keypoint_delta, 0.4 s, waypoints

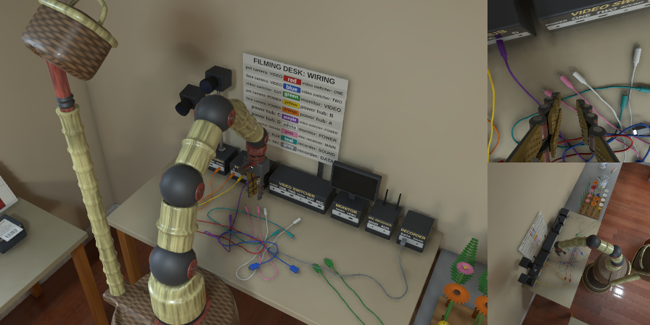R 33 1297 1418, 0 100 1, 75 0 -66, 24. Base. Camera 2271, -1 63 78, 100 1 0

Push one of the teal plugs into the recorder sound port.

R568496390505501503496501494 B500500500
